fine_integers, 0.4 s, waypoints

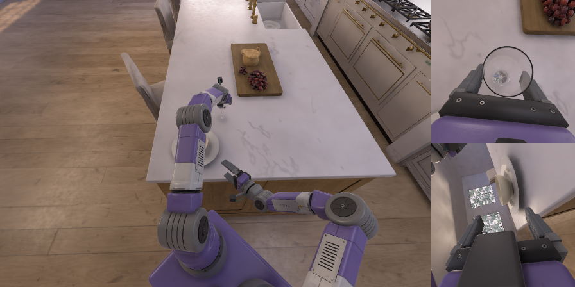R 336 277 1028, 9 97 -21, -2 -21 -98, 94. L 630 569 1069, 51 33 -79, 55 -83 0, 79. Camera 22 49 1816, 41 38 -83, 69 -73 0
33560,27659,102840,-17842,764,-659,9388,63016,56919,106874,-26917,-8111,-9242,7854

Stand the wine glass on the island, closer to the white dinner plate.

33566,27678,102833,-17841,763,-660,9388,63028,56988,109799,-26894,-8108,-9285,7267
